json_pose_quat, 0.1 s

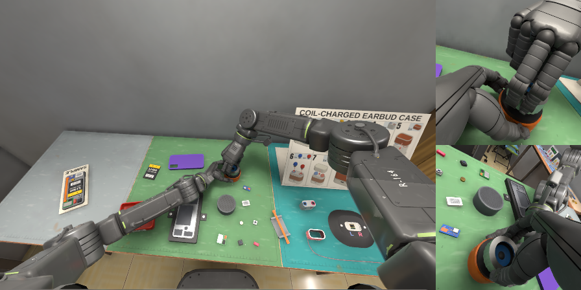R 493 -57 859, 0 0 -100, -71 70 0, 46, tips 11 8 105, 19 66 105, 5 67 105, -8 36 47, -18 35 43. L 494 -45 822, 9 -86 -50, -99 -10 0, 57, tips 13 -4 105, 20 -75 105, 6 -73 105, -8 -35 48, -18 -34 44. Base. Camera 131 0 1438, 64 0 -77, 0 -100 0
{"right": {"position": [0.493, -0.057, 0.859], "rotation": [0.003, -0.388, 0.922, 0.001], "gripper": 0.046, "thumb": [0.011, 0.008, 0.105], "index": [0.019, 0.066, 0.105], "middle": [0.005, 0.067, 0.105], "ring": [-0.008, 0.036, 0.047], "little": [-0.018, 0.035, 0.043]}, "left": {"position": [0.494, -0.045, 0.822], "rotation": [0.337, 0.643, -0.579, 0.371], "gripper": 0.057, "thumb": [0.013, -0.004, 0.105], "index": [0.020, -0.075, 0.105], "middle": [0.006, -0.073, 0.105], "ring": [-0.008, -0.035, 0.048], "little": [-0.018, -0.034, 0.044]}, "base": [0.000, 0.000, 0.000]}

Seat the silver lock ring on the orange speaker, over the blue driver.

{"right": {"position": [0.493, -0.057, 0.858], "gripper": 0.031, "thumb": [0.013, 0.025, 0.103], "index": [0.018, 0.057, 0.104], "middle": [0.005, 0.059, 0.103], "ring": [-0.008, 0.036, 0.046]}, "left": {"gripper": 0.042, "thumb": [0.016, -0.049, 0.092], "index": [0.018, -0.048, 0.101], "middle": [0.005, -0.052, 0.100], "ring": [-0.008, -0.034, 0.048]}}
